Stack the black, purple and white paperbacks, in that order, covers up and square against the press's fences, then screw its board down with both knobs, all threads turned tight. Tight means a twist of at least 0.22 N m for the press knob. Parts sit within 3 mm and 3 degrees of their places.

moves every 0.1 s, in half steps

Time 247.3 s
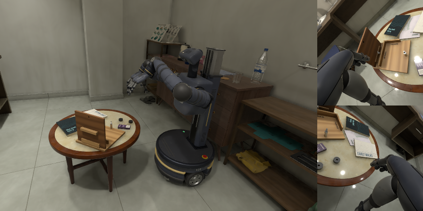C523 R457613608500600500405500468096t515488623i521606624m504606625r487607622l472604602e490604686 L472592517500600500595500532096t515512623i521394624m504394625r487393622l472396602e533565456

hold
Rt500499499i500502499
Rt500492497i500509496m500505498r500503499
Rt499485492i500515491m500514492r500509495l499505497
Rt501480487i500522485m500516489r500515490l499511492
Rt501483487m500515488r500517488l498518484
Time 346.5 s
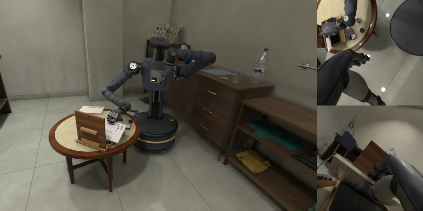C523 R433653514473561426482421441003t514538623i520555624m504555624r487554622l472556609e393636622 L528588573553585500585447502096t515512623i521394624m504394625r487393622l472396602e599539591

R507546519495508491500
R506544515t500522491i501486494m500495497
R503540510t501524490i501488495
R503536508t500519493i500491496m500497498r501497499
R503522506t500507498i499496499m500498500r500499500
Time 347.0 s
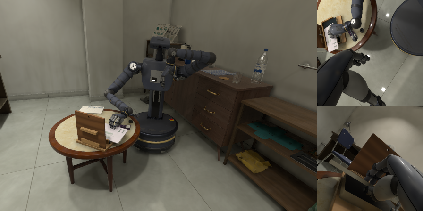C523 R434663517472560425480420444006t514535624i522554623m504556624r487554621l472556609e396641625 L528588573553585500585447502096t515512623i521394624m504394625r487393622l472396602e599539591

R502508504504500498500t499500500i498500500m500500501r500501500l500501500
R502498504506500497500t500499500i499502500m500501501r500502500l500503500
R501494506506500497500t500499499i499503499m500502499r500503500l500504500
R501492508512500496500t500498499i499504500m500504500r500504500l500505500e489488495
R503496510517500494500t501494499i500511501m500509500r500508500l500511500e487484494
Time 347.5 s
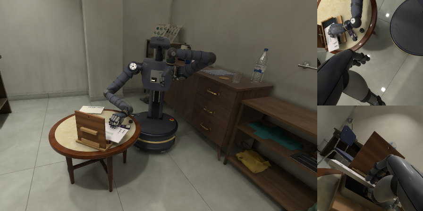C523 R435662519473565429477424439014t513530624i520559623m504560624r487558622l473561609e395641625 L528588573553585500585447502096t515512623i521394624m504394625r487393622l472396602e599539591

R506496511525500491500t501493500i500510502r500508500
R506498513531500488500t502494500i501506502m500506501r500508500
R506498513529500488500i501501501
R506498511523500491500i501500500
R503500508514500496500t500502500
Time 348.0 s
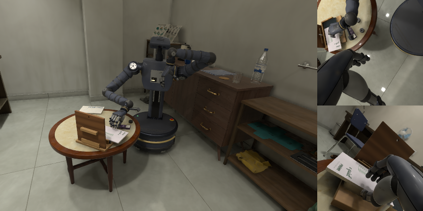C523 R436663523480582446471443423029t515523624i521567625m503567625r487567622l473570609e393637623 L528588573553585500585447502096t515512623i521394624m504394625r487393622l472396602e599539591

hold
Rt500503500
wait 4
R498500498
hold
hold
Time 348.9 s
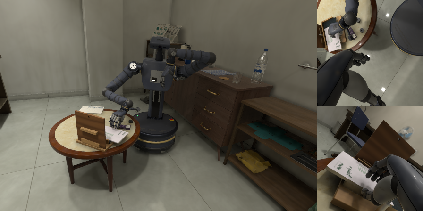C523 R436663523480582447471443423026t515526624i521567625m503567625r487568622l473570609e393637623 L528588573553585500585447502096t515512623i521394624m504394625r487393622l472396602e599539591

hold
R497498492
R494500485
R493500481
R494500483
R496500488
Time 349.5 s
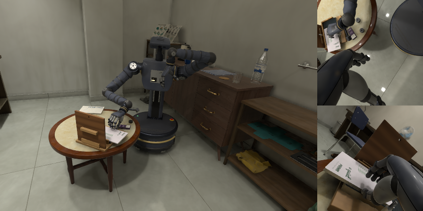C523 R435663519480582447471443423026t515526624i521567625m503567625r487568622l473570609e394637621 L528588573553585500585447502096t515512623i521394624m504394625r487393622l472396602e599539591

R504498498
R525488505
R549476506502502498500e525508475
R566480477506506497500e554510447
R569490443508512497500
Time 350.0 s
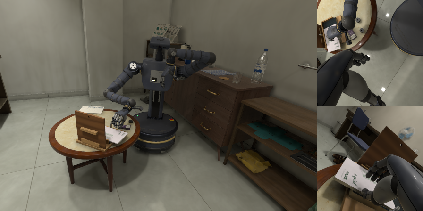C523 R443659517480583449469445423026t515526624i521567625m503567625r487568622l473570609e400638615 L528588573553585500585447502096t515512623i521394624m504394625r487393622l472396602e599539591

R567500423510514497500
R560504418510514497500
R542514420507512495500
R517522431505510495500e561482454
R481518466
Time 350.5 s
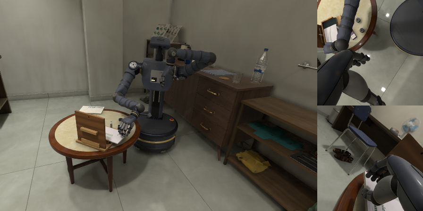C523 R456662497477588459458453423026t515526624i521567625m503567625r487568622l473570609e424637597 L528588573553585500585447502096t515512623i521394624m504394625r487393622l472396602e599539591

R452508500500502500500
R438504518500500500500
R440502520
R454500516
R467500512
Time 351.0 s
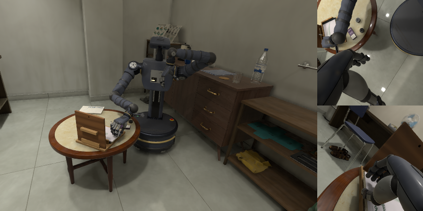C523 R443664500477588459457453423026t516526624i521567625m503567625r487568622l473570609e414637602 L528588573553585500585447502096t515512623i521394624m504394625r487393622l472396602e599539591

R475500507t499500501
R477500507
hold
Rt498500500
R496502501
Rt496500499
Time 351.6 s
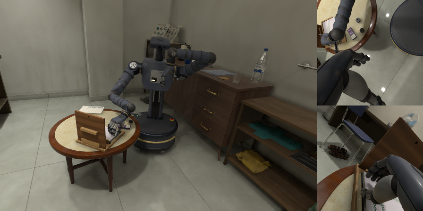C523 R439663501478588459457453423026t517526625i521567625m503567625r487568622l473570609e410637605 L528588573553585500585447502096t515512623i521394624m504394625r487393622l472396602e599539591

R500498500
R516484498t495500499e506492487
R534466498502500500500t495498500i500501501m501501500r500501500l500501500e513488478
R530440510508498497500t499498500i500501500e503482479
R511422525515496492500t502499500m500501500e486474486
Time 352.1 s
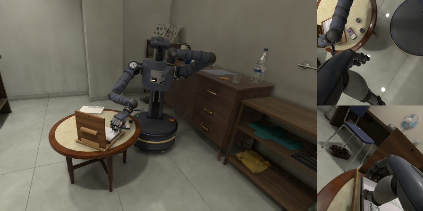C523 R444654502479590462457457421028t513525624i521568625m504568625r487568622l473570609e412635601 L528588573553585500585447502096t515512623i521394624m504394625r487393622l472396602e599539591

R490434532524494487500
R476456531530494484500
R470468530532494482500
R470472530532492482500
R470476532532490480500
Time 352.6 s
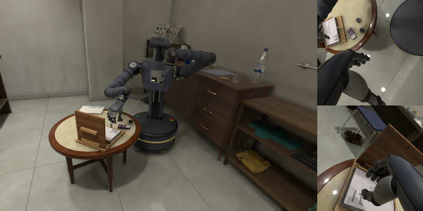C523 R438643512496599488458487410028t515525624i521568625m504568625r487568622l473570609e404628601 L528588573553585500585447502096t515512623i521394624m504394625r487393622l472396602e599539591

R468480534529490478500
R466484537527488478500
R469488540523486475500
R469496542521484473500
R469502544516482472500
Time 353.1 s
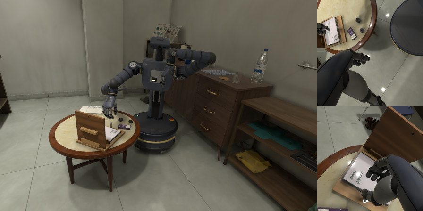C523 R430641524519598511471517406028t515525624i521568625m504568625r487568622l473570609e396625606 L528588573553585500585447502096t515512623i521394624m504394625r487393622l472396602e599539591

R470506546512482470500
R470508548508482469500
R466510551502480467500e460508564
R463510555498480468500
R459510558492484469500
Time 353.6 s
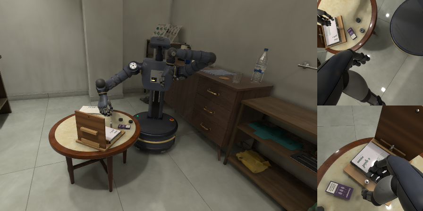C523 R422643538543588520495524403028t515525624i521568625m504568625r487568622l473570609e386627622 L528588573553585500585447502096t515512623i521394624m504394625r487393622l472396602e599539591

R459512558486486470500
R455512560482486470500
R453510560478488473500
R452510563473492477500
R448512567469496480500
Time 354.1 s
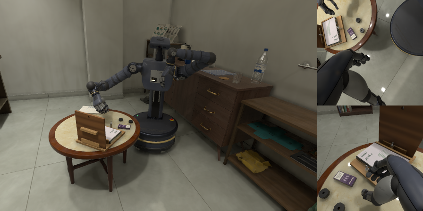C523 R410645555562578507509502400028t515525624i521568625m504568625r487568622l473570609e380632648 L528588573553585500585447502096t515512623i521394624m504394625r487393622l472396602e599539591

R447512571468498484500
R445512572466500488500
R445510572465504492500
R445512574465508496500
R449514573466510500500
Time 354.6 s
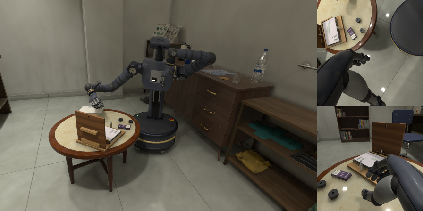C523 R395648573567571479504468405028t515525624i521568625m504568625r487568622l473570609e392643672 L528588573553585500585447502096t515512623i521394624m504394625r487393622l472396602e599539591

R451516573468510504500
R453520577469512508500
R454522579469514510500
R458524578469514512500
R460528578472514514500
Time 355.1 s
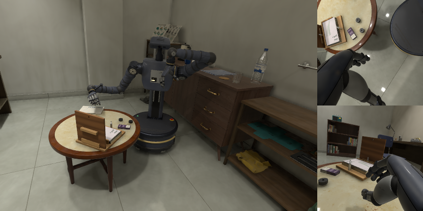C523 R381652594556566450497441419028t515525624i521568625m504568625r487568622l473570609e409651686 L528588573553585500585447502096t515512623i521394624m504394625r487393622l472396602e599539591

R462530578474516516500
R464530577474516517500
R466530577474516517500
R466532577474518519500
R465534575476518519500
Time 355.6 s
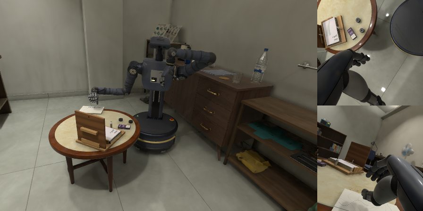C523 R370660615533559426497422437028t515525624i521568625m504568625r487568622l473570609e424656690 L528588573553585500585447502096t515512623i521394624m504394625r487393622l472396602e599539591

R467534575476518519500
R469534573476518519500
R469534571476518519500
R474530562480516517500
R480524549486512514500
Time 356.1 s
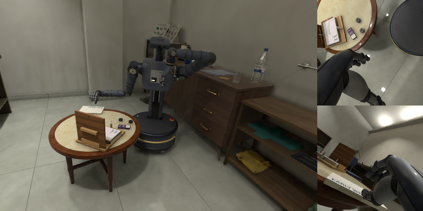C523 R360667633510545411502411455028t515525624i521568625m504568625r487568622l473570609e428657689 L528588573553585500585447502096t515512623i521394624m504394625r487393622l472396602e599539591

R489516526493506507500
R497506506498502502500
hold
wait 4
R502500500
hold
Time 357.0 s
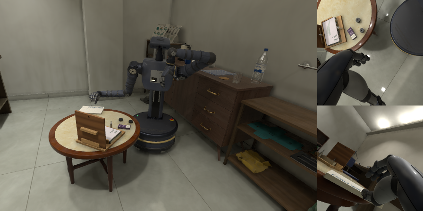C523 R360668635507544410504410456028t515525624i521568625m504568625r487568622l473570609e428658689 L528588573553585500585447502096t515512623i521394624m504394625r487393622l472396602e599539591

hold
hold
R501524480494500499500t500502500m500499500r500498500l500498500
R503544461488500500500t501507499i500498500m500498500
R505544457490502499500t500502500i499500500m500499500
R503530461494502499500t501506498i500497499m500498499
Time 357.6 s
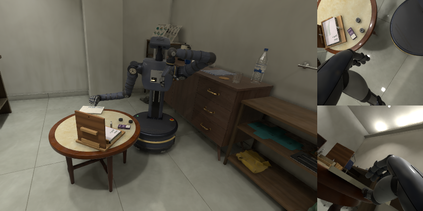C523 R360675629507538408503408462022t515530624i521567625m504567625r487567622l473569609e427660683 L528588573553585500585447502096t515512623i521394624m504394625r487393622l472396602e599539591

R504516467496500501500t500499500i500499500m500499500
R502506469498500500500t500498501
R502502471
R503500473
R502500486t500499500
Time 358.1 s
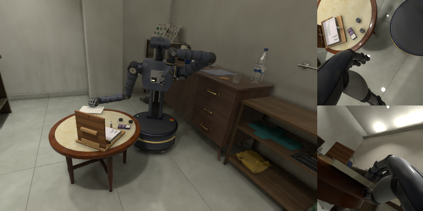C523 R361677620507536407503407464023t515528624i521566625m504566625r487567622l473569609e428661678 L528588573553585500585447502096t515512623i521394624m504394625r487393622l472396602e599539591

hold
R500500500
Rt500505500i500496500m500495500r500495500l500495500
Rt500505500
Ri500496500m500495500r500495500l500495500
Rt500504500i500496500m500495500r500495500l500494500
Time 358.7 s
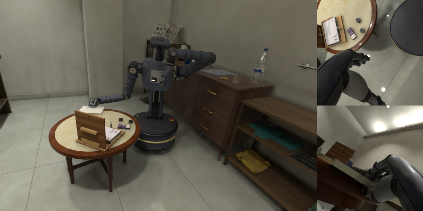C523 R361677620507536407503407464015t515532624i521562625m504561625r487562622l473564609e428662677 L528588573553585500585447502096t515512623i521394624m504394625r487393622l472396602e599539591

Rt500504500i500496500m500495500r500495500l500494500
Rt500499500i500496500m500500499r500495500l500494500
Rt500502499i499500500m500498499r500495500
Rt501514496i500495498m501495498r501498499
Rt502525491i499490496m501492497r501496498
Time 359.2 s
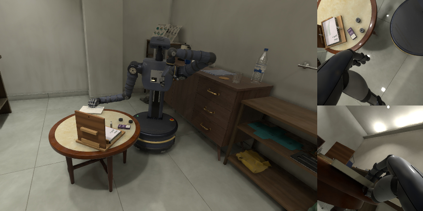C523 R361677620506536407503407464011t515533624i521559625m504559626r487558622l473556609e428662677 L528588573553585500585447502096t515512623i521394624m504394625r487393622l472396602e599539591

Rt503532486i500485494m501491496r501494498
Rt503530487m500490496r501495498
hold
Rr501494498
hold
Rr500495498
R499482496504500499500
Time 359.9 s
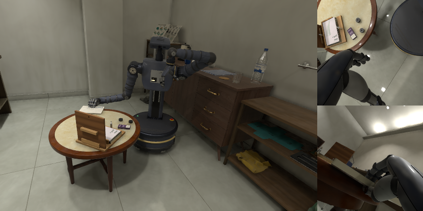C523 R361677620506536407503407465009t515535624i522559625m504559626r488558622l473556609e428662677 L528588573553585500585447502096t515512623i521394624m504394625r487393622l472396602e599539591

R501450490508500499500
R501422480510500501500e515496522
R502404469510500501500t503528488r501494497
R505396459512500500500
R508396455512498500500t501525489i498483493r501495498
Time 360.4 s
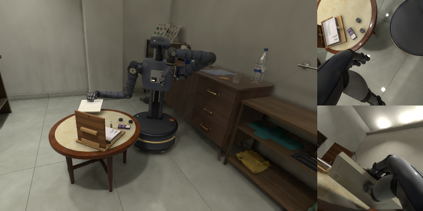C523 R361657613506545411503410456007t517538623i522561626m504558626r488556621l473556609e430661681 L528588573553585500585447502096t515512623i521394624m504394625r487393622l472396602e599539591

R515400448514496498500
R524410438518494496500t500524489i498482492r500497499
R535422429521490493500
R546436421525488491500
R554448416527486490500
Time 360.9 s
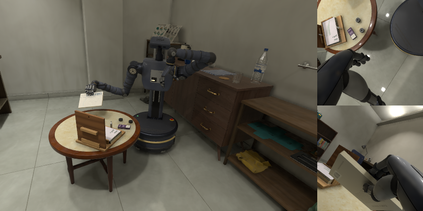C523 R370635596515561422503421439006t517538623i521561625m503558626r487555621l473556609e419656685 L528588573553585500585447502096t515512623i521394624m504394625r487393622l472396602e599539591

R557454414527484490500
R559456414529484490500
R559460414531486492500t499523489i499481492m501490495
R563464413531490494500
R568468415534492498500
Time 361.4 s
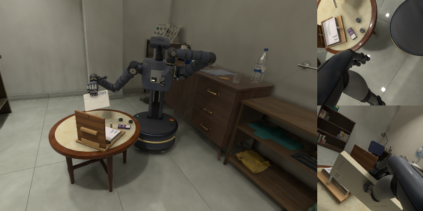C523 R387624573530578445507441420006t517538623i520561625m504558626r487555621l473556609e395644679 L528588573553585500585447502096t515512623i521394624m504394625r487393622l472396602e599539591

R570474416534496502500
R574480418535500508500
R565486429530504510500t498523490
R546488448520508512500
R535492461513508510500
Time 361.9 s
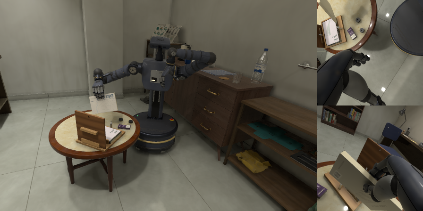C523 R404621554525592470510467406006t516538623i520561625m504558626r487555621l473556609e373619661 L528588573553585500585447502096t515512623i521394624m504394625r487393622l472396602e599539591

R534492463509508509500
R530492466509508511500
R526492468508512513500
R524492469504514514500e511518432
R528492468502514514500e528554420
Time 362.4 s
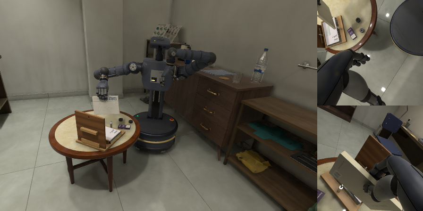C523 R412619546512596476504476403007t516538623i520561625m504558626r487555621l473556609e369607646 L528588573553585500585447502096t515512623i521394624m504394625r487393622l472396602e599539591

R534494465500516518500e539562410
R542492462493520523500e548552405
R545490462485524524500t498523490
R542490468479522523500
R539500477474518519500
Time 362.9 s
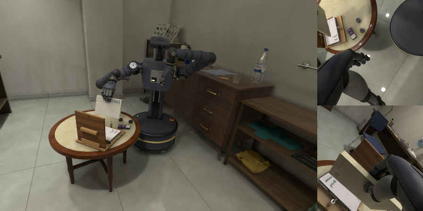C523 R422617536488594468491467406007t516538623i520561625m504558626r487555621l473556609e380620624 L528588573553585500585447502096t515512623i521394624m504394625r487393622l472396602e599539591

R540510485468514514500
R541520491465510511500
R540526495463508509500
R538532499463506509500
R538538501463502507500t497523490
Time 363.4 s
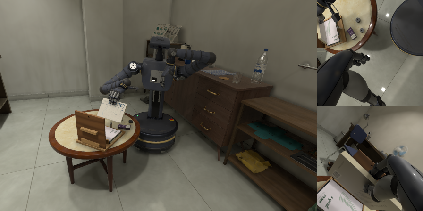C523 R433623532475578442488438422007t516537623i520560625m504558626r487555621l473556609e388632625 L528588573553585500585447502096t515512623i521394624m504394625r487393622l472396602e599539591

R535536504464500505500
R531532504468500504500e520536530
R521522503478500503500
R508510501490500501500
hold
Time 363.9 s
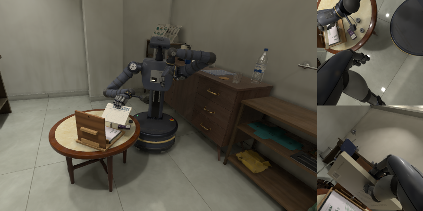C523 R440629532474562426490422439007t515537623i520560625m504558626r487556621l473556609e393641631 L528588573553585500585447502096t515512623i521394624m504394625r487393622l472396602e599539591

R500498500
hold
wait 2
R498496502
hold
hold
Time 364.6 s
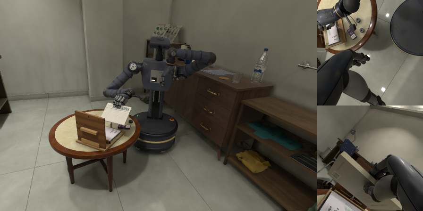C523 R439629532474562426490422439007t515537623i520560625m504558626r487556621l473556609e392641631 L528588573553585500585447502096t515512623i521394624m504394625r487393622l472396602e599539591

hold
R490518473
R479538444t497522491i501481492
R472550427
R472554427e514504480
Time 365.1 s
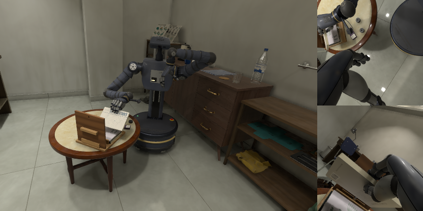C523 R436636522473562426490422438007t514536624i523558625m504558625r487557621l473556610e394641629 L528588573553585500585447502096t515512623i521394624m504394625r487393622l472396602e599539591

R479554444t498525490i498485494l500498499e512506486
R488552469498500498500t499526489i497487495m501492496e514510496
R499548492495508493500
R503546508494514489500
R506548515494512489500t500526489i498485493l501499500
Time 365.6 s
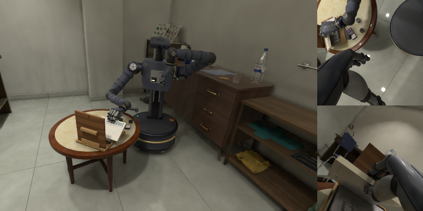C523 R433650515473561426483421441007t514535624i522558625m504557625r487556621l472555609e400646629 L528588573553585500585447502096t515512623i521394624m504394625r487393622l472396602e599539591

R506552517
R504548514500502498500
R503542508t501522492i500491497m500495498r500498499
R502528504504500498500t501508498i500497499m500497499r500499500
R500512502t501500500i500501500m500499500r500501500l500501500
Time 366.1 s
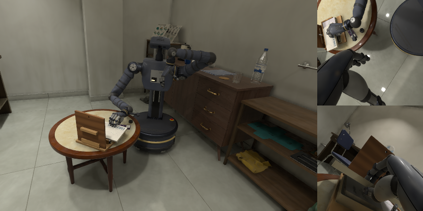C523 R434660518472559425480419444011t513532625i521557624m504559625r487557621l473555609e404650633 L528588573553585500585447502096t515512623i521394624m504394625r487393622l472396602e599539591

R500502502508500497500t500500499i500502500m500500499r500502500l500503500
R501496504508500497500t500500499i500503500m500502499r500503500l500504500
R503494506513500494500t500499499i500504500m500503499r500504500l499505500
R503496510521500491500t501493499i500512501m500510500r500509500l499512500e489488491
R504496512525500491500t502493500i500511501m500509501r500510500e486486488
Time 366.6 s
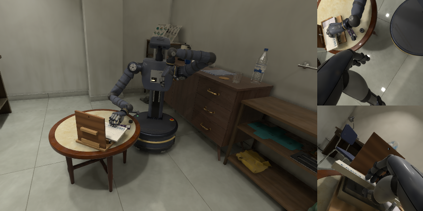C523 R435660519475568431476427436022t513526624i521563624m504563624r487562621l473562609e402649632 L528588573553585500585447502096t515512623i521394624m504394625r487393622l472396602e599539591

R506498513529500490500t502494500i500506501r500508501l500509500e488486485
R506500513527500490500t502498500l500506500
R506500511523500491500t501501500
Rt500502500
R500500502504500499500t500503500
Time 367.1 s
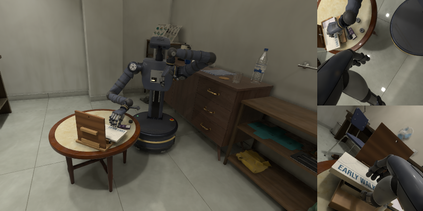C523 R436661523480582447471443423033t515522624i521570625m504570625r487570622l472572609e400647629 L528588573553585500585447502096t515512623i521394624m504394625r487393622l472396602e599539591

hold
hold
R497500492
R494500485
R493500481
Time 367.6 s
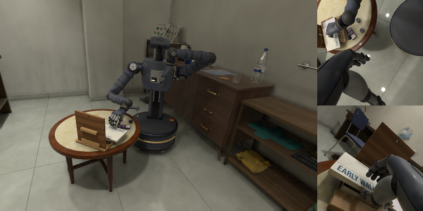C523 R435661521480582447471443423031t515524624i521570625m504570625r487570622l472573609e401647628 L528588573553585500585447502096t515512623i521394624m504394625r487393622l472396602e599539591

R494500483
R496500488
R504498498
R525482505
R547470506502502500500t500501500
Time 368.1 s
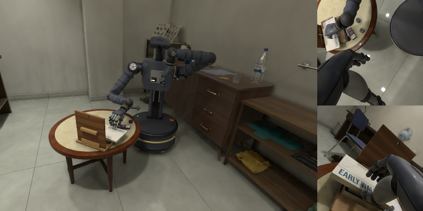C523 R438658520480583447471444423031t515523624i521570625m504570625r487570622l472573609e402647626 L528588573553585500585447502096t515512623i521394624m504394625r487393622l472396602e599539591

R559474476506508497500
R565486441508512497500e578502419
R562496421510514497500e589490410
R554504416509514495500e590480418
R534520421507512495500e574478436
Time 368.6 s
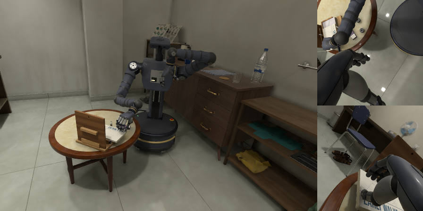C523 R454657502478587456460451422031t515524624i521570625m504570625r487570622l472573609e423646607 L528588573553585500585447502096t515512623i521394624m504394625r487393622l472396602e599539591

R512530434506510497500
R478526469
R450512500
R436504518
R440502520
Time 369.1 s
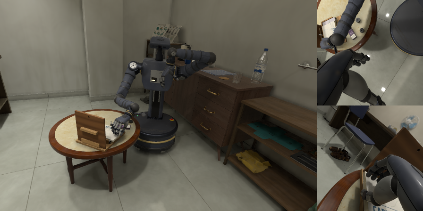C523 R444661499477588459457453423031t516524624i521570625m504570625r487570622l472573609e424644604 L528588573553585500585447502096t515512623i521394624m504394625r487393622l472396602e599539591

R454502516t499500500
R465500513
R473500510
R479500507e479496507
R487500506
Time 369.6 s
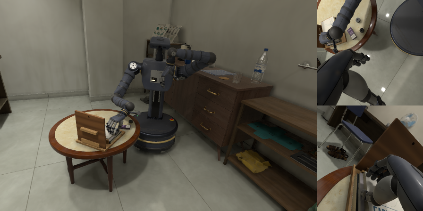C523 R436661501477588458457453423031t516523624i521570625m504570625r487570622l472573609e416645609 L528588573553585500585447502096t515512623i521394624m504394625r487393622l472396602e599539591

hold
Rt497501500
hold
R500498500
R516484498t496500500
R532464496
R531434506502498500500
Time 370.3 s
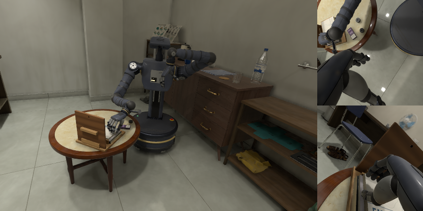C523 R439657501477588459457453423031t514524625i521570625m504570625r487570622l472573609e418644607 L528588573553585500585447502096t515512623i521394624m504394625r487393622l472396602e599539591

R514410518504498498500t501500500
R484406530510496497500
R460412535515492494500e455464492
R446416537517490494500t501500500e447460495
R444416537517492494500e451458494
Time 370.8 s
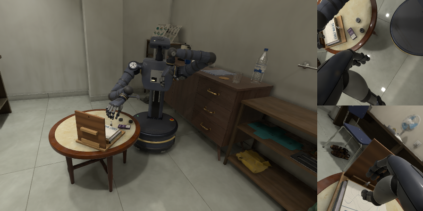C523 R434634509482593466460462417031t514524625i521570625m504570625r487570622l472573609e410636604 L528588573553585500585447502096t515512623i521394624m504394625r487393622l472396602e599539591

R444418537517492492500
R444416537517490492500
R442418538517490494500
R444418535517492494500
R444418535517492494500
